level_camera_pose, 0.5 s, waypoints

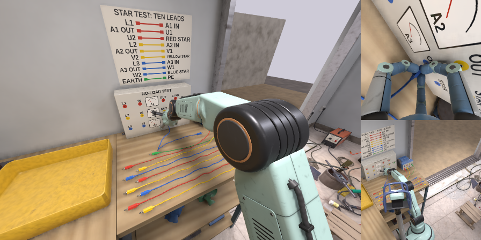R -90 390 631, -33 69 65, 60 -37 71, 7, tips 0 -13 133, 7 4 131, -12 8 133. Base. Head -24 30. Camera 1307, 0 51 86, 100 0 0
R478597408467569565560463571007t500500500i500500500m500500500 B500500500 E500500

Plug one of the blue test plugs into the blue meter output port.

R477597409466567566560462570000t500504497i498499499m505496497
